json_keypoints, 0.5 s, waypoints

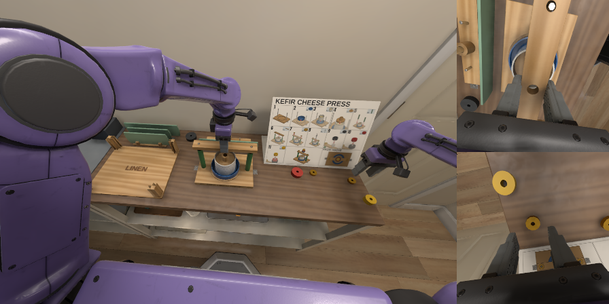R 487 -504 83, 0 0 -100, -1 100 0, 47. L 507 49 173, 0 0 -100, -100 0 0, 36. Base. Camera 126 6 604, 63 5 -78, 8 -100 0
{"right": {"points": [487.9, -504.1, 202.6, 487.7, -537.4, 82.6, 487.2, -470.9, 82.6]}, "left": {"points": [506.9, 48.6, 293.4, 479.2, 48.9, 173.4, 534.9, 48.8, 173.4]}, "base": [0.0, 0.0, 0.000]}

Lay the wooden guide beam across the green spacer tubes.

{"right": {"points": [488.4, -504.0, 202.5, 488.1, -537.3, 82.5, 487.7, -470.8, 82.5]}, "left": {"points": [506.6, 48.4, 280.8, 483.6, 48.7, 160.8, 530.0, 48.6, 160.9]}, "base": [0.1, 0.0, 0.000]}
